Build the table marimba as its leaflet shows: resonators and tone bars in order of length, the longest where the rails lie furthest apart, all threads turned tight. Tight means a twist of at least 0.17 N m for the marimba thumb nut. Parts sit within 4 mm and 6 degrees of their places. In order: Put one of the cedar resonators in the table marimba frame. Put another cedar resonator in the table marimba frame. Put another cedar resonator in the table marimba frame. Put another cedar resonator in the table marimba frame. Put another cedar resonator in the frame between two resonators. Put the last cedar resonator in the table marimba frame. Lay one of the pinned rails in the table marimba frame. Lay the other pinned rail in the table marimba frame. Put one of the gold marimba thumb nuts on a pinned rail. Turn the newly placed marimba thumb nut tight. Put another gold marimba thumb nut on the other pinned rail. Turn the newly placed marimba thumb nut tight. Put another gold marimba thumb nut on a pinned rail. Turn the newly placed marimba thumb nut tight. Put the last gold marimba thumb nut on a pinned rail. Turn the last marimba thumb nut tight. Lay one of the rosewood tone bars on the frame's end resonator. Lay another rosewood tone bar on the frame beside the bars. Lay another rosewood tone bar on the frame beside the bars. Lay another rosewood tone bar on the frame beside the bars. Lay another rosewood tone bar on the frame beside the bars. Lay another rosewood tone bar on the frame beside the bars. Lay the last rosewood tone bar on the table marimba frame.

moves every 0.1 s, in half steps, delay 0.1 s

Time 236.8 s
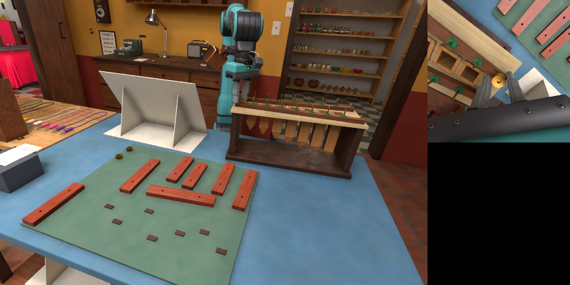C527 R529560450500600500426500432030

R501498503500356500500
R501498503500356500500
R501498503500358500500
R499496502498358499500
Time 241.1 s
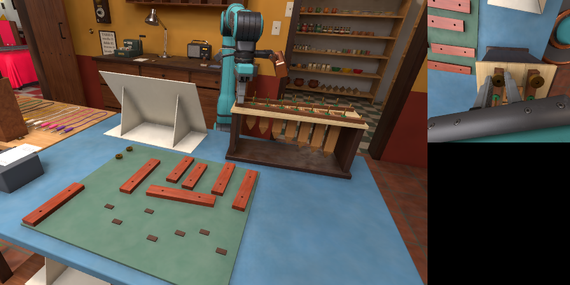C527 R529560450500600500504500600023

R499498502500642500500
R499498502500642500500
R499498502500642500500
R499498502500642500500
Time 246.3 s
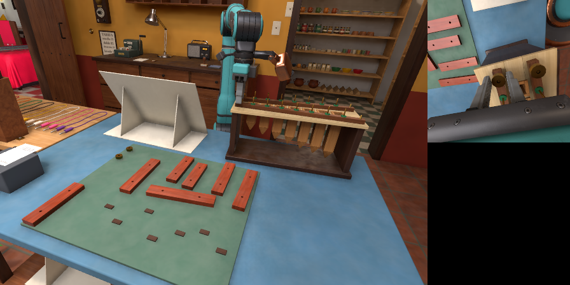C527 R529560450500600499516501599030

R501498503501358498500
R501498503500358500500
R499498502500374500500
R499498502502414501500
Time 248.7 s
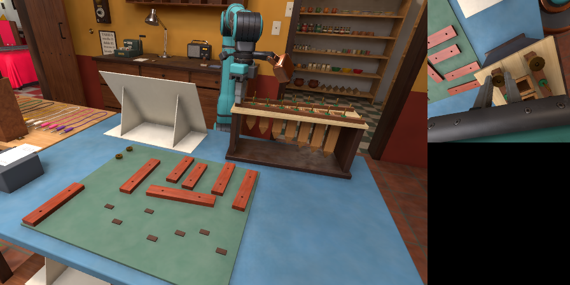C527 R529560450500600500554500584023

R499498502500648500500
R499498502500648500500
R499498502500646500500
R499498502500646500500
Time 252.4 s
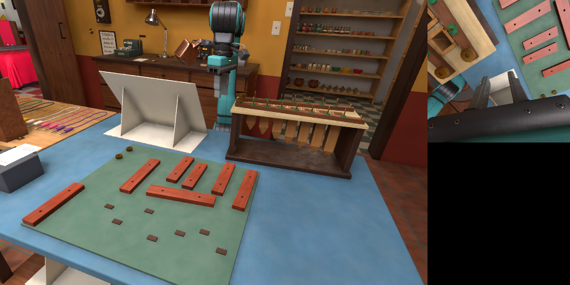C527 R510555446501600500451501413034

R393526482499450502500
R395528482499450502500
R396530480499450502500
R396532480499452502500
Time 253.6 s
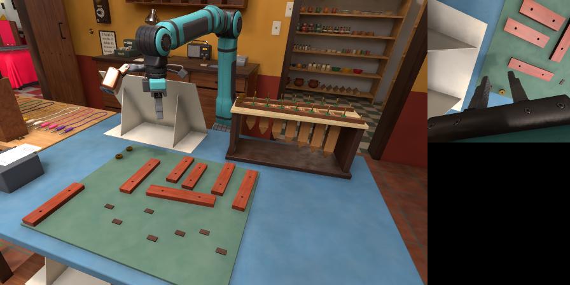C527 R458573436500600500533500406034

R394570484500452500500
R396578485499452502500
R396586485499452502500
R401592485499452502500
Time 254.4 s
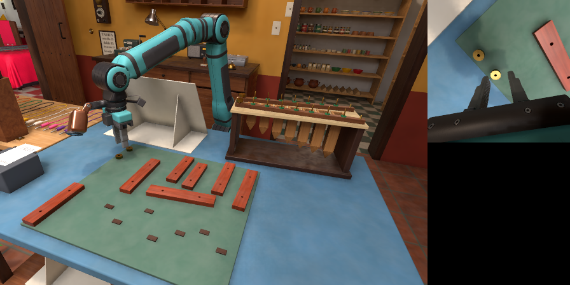C527 R426600431500600501576500435034

hold
hold
hold
hold
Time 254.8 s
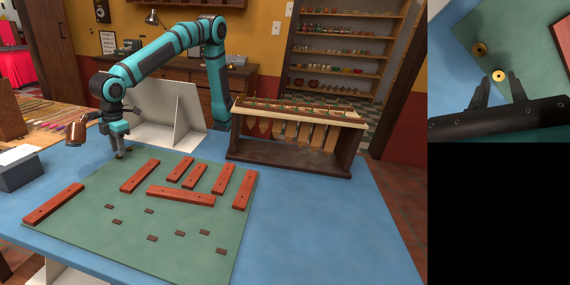C527 R423607430500600500579500438034

hold
hold
R502496501
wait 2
R502504501
R500512500
R500522500
R499524502
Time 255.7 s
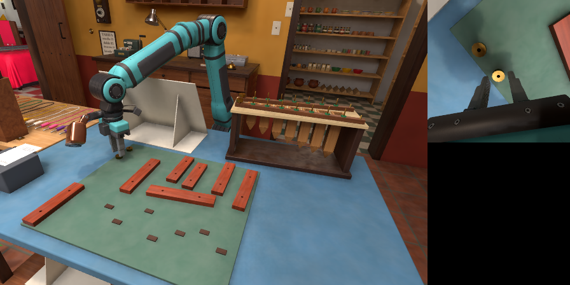C527 R423607430500600500578500438034

R501520503
R501512503
R502506501
hold
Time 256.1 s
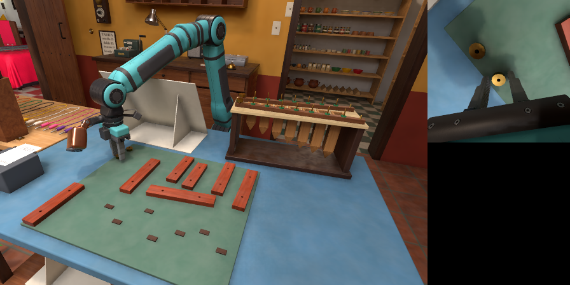C527 R423611430500600500578500438034

hold
R502496501498500499494
hold
R501496503
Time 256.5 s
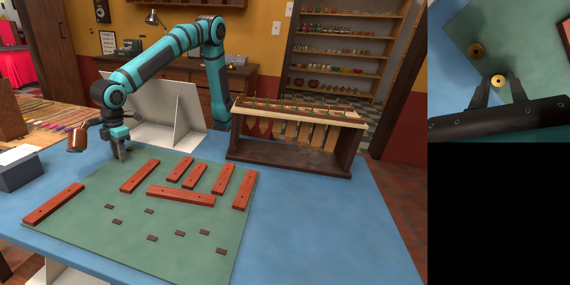C527 R423612430500600500579500438033

R501498503500500500494
hold
R502498501500498500494
hold
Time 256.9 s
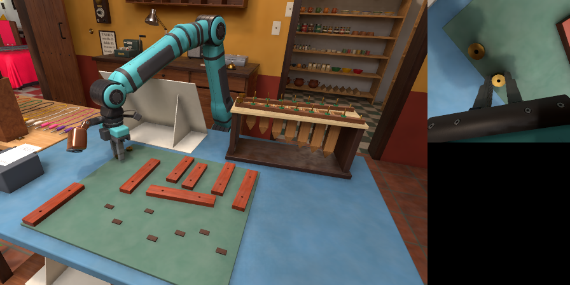C527 R423612430500600500578500438023

R502496501500500500494
hold
hold
hold
R503470503
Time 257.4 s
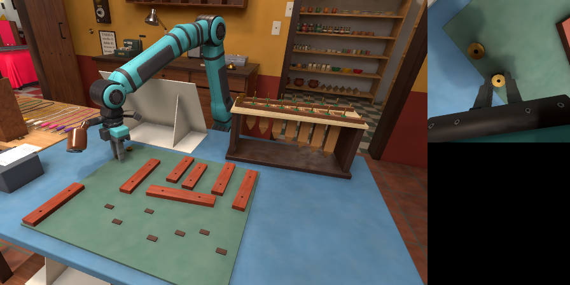C527 R423612430500600500579500438023

R507440503500498500500
R524402505500490500500
R545382505500480500500
R572380509500470500500
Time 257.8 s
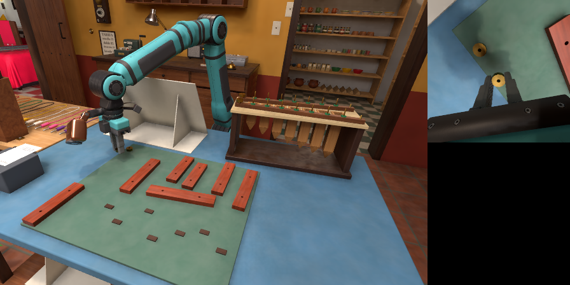C527 R425602430500600500580500440023

R593388511500462500500
R608402515500456500500
R616412516500452500500
R621422515500450500500
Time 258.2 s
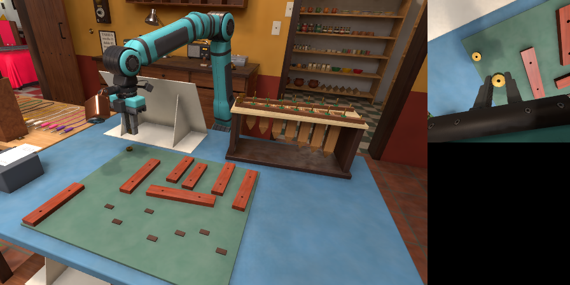C527 R439585432499600500591501459023

R621428515501448498500
R623430516501448498500
R623432514501448498500
R623432514501450498500
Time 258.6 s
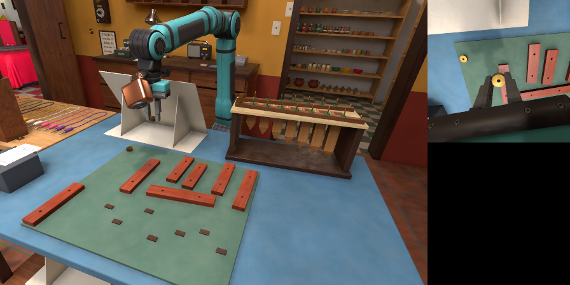C527 R459573434499600500599501487023

R623432514501450498500
R622434514499450497500
R623436514499448497500
R622440514499448497500
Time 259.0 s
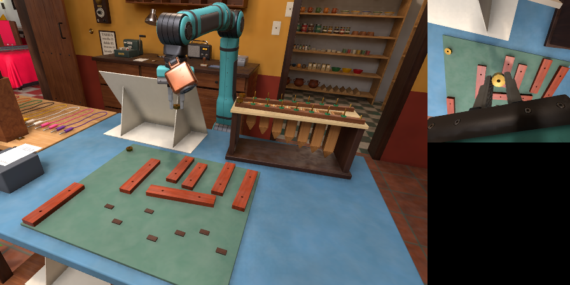C527 R478562436499600500599501515023

R622442512501448498500
R622446512501450498500
R623450510501450498500
R624454512500450500500
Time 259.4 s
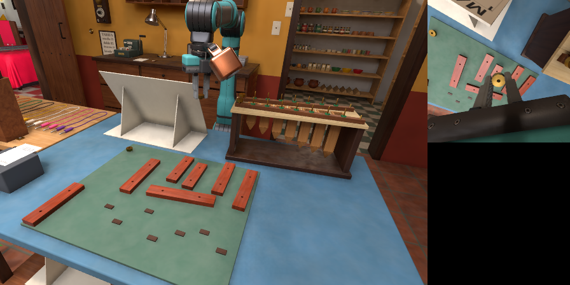C527 R498553437500600500590500543023

R624458512500448500500
R622464512501448498500
R622466512501448498500
R622470514501450498500
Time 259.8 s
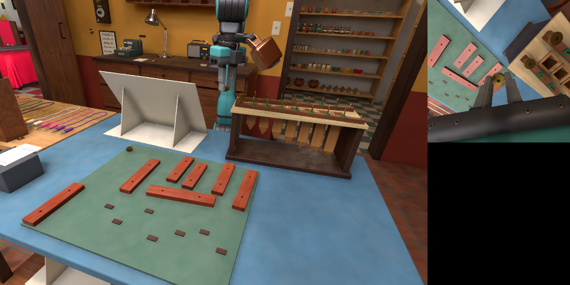C527 R518547439499600500574501567023

R621474515501450498500
R620480517501450498500
R620484517501448498500
R622488518501448498500
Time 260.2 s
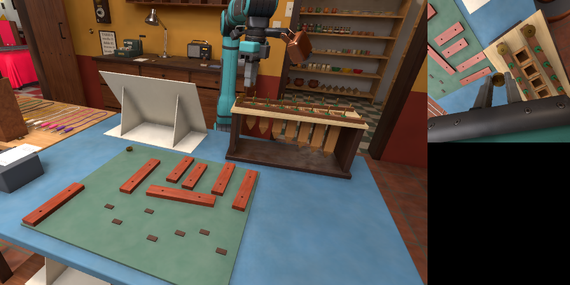C527 R537543441499600500552500585023

R622490518501448498500
R622494518501450498500
R620498517501450498500
R620502517501450498500
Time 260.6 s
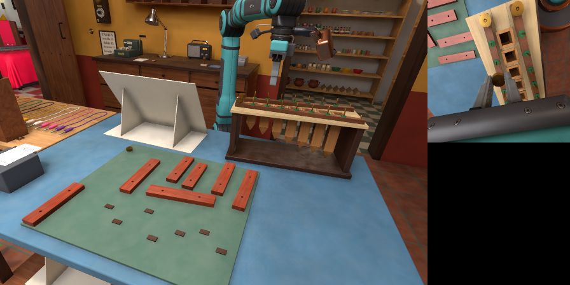C527 R557542443499600500526500597023

R621506515501448498500
R621510515501448498500
R621514515501448498500
R621516515501448498500
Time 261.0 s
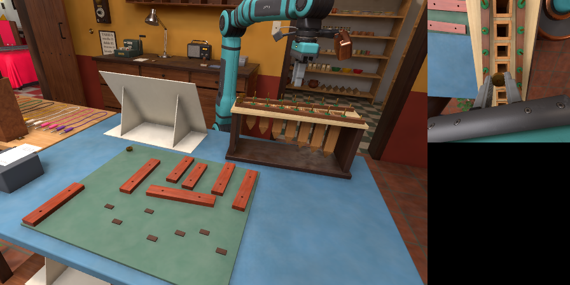C527 R576543446499600500497500600023

R622516514499448497500
R622514514499448497500
R622516514501450498500
R621516515501450498500
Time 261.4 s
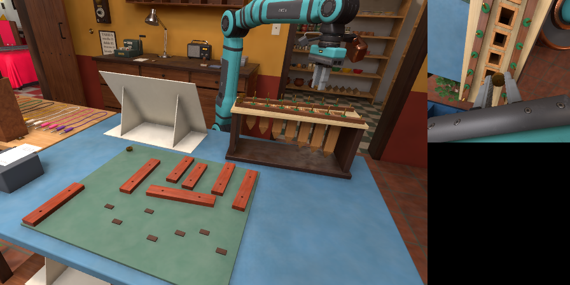C527 R596545448499600500468500595023

R621516515501450498500
R621518515501448498500
R617522514501450498500
R601536512500456500500
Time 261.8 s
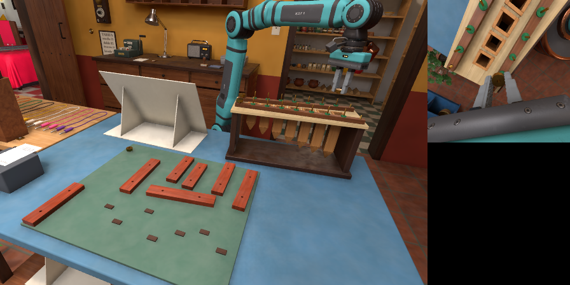C527 R615548450500600500442500582023

R578542509500466500500
R546534508
hold
hold
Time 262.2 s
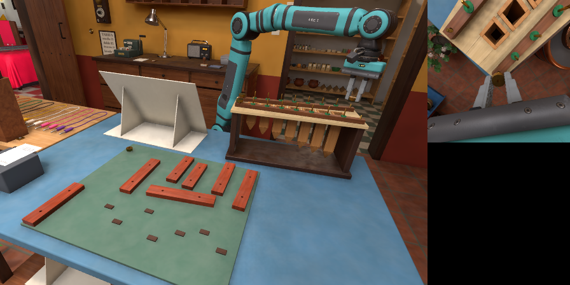C527 R628555451499600500429499570023

hold
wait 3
R495498502
hold
hold
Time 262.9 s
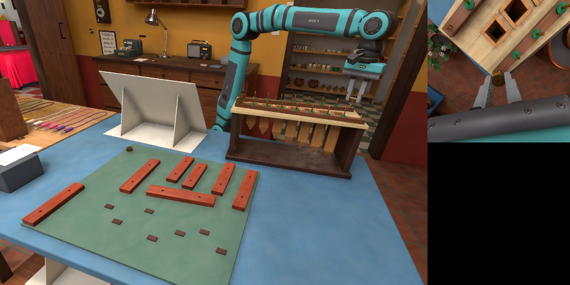C527 R628555451500600500429500570023

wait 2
R497498503
R495502502
R495504502
R497508501
R497508501
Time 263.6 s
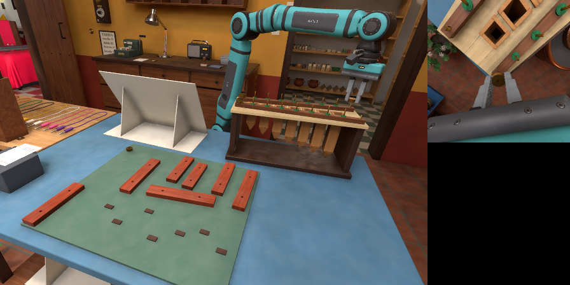C527 R627556451500600500429500570023

R499508502
R499508502
R499510504
R497510501
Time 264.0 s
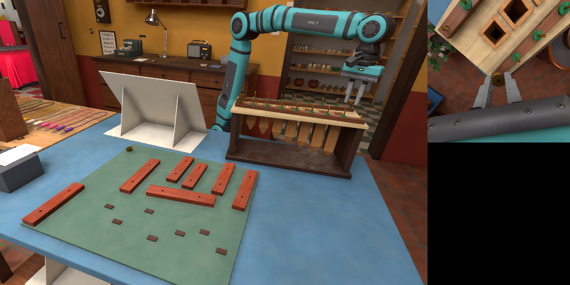C527 R628557451500600500429500570023

R497508501
hold
hold
hold
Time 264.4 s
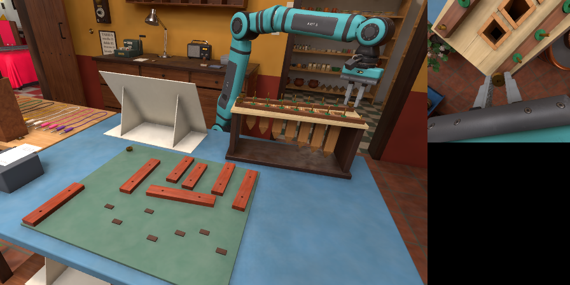C527 R628559451500600500428500570023

R497498501500546500500
R497498501500592500500
R497498501500632500500
R497498501498644499500
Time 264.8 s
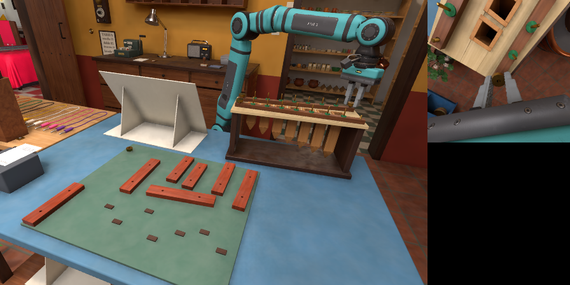C527 R628559451500600500451500587023

R496498500498648499500
R496498500498648499500
R496498500500650500500
R496498500500650500500
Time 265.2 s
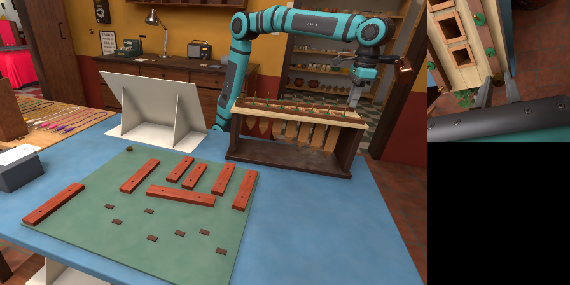C527 R628559451500600500531500595023

R496498500500650500500
R496498500499650502500
R496498500499650502500
R496498500499650502500
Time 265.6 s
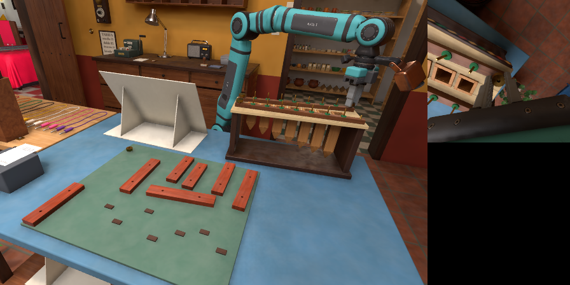C527 R628559451500600501592499540023

R496498500499648502500
R496498500499648502500
R495498502499648502500
R495498502499650502500
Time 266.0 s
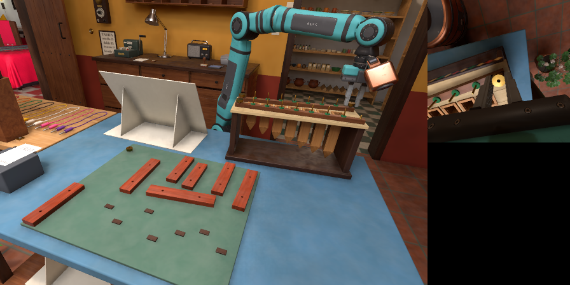C527 R628559451501600500591499459023

R495498502501650503500
R495498502501650503500
R495498502502650501500
R495498502502648501500
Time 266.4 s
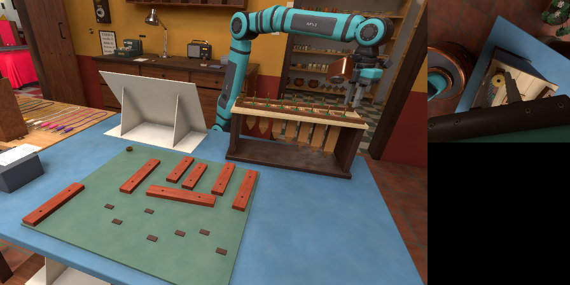C527 R627559451501600500530499405023

R495498502502648501500
R497498503502640501500
R497498503502604501500
hold
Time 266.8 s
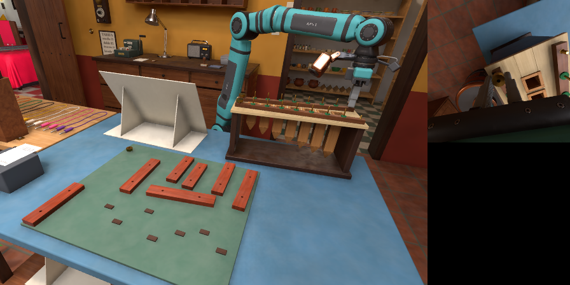C527 R627559451500600499452500412023

hold
hold
R496498500500502500500
hold
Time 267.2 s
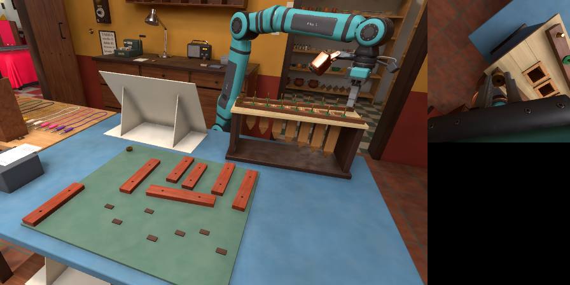C527 R627559451500600500438500421023

hold
R495498502500500500510
R495498502500500500507
hold
hold
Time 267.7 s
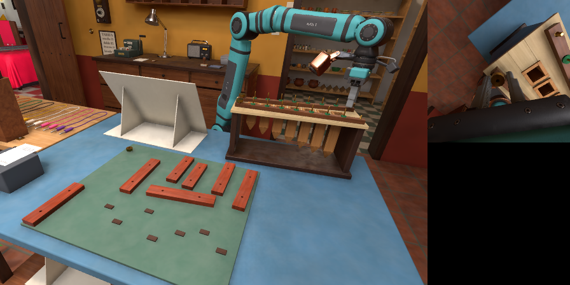C527 R627559451500600500438500422030

R499496502500480500500
R499496502500438500500
R499496502500396500500
R499498502500370500500
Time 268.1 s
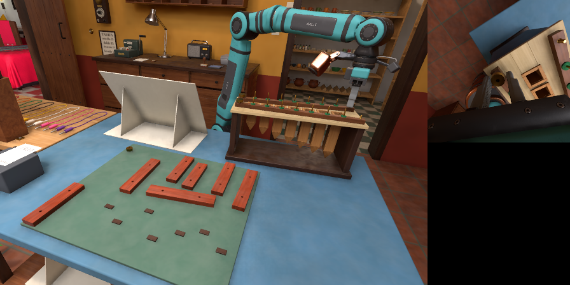C527 R627559451500600500453500412030

R499498502500360500500
R497498501500358500500
R497496503498358499500
R497496503498358499500
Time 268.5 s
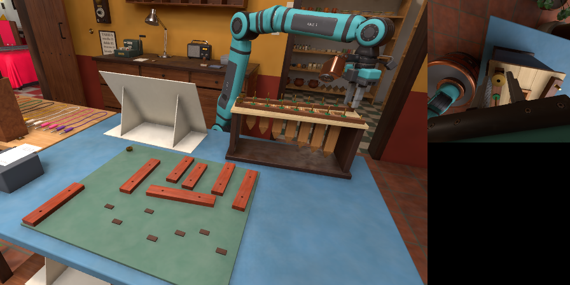C527 R627559451500600501528501404030

R499496504498358499500
R499496502498358499500
R499498502500358500500
R497498501500358500500
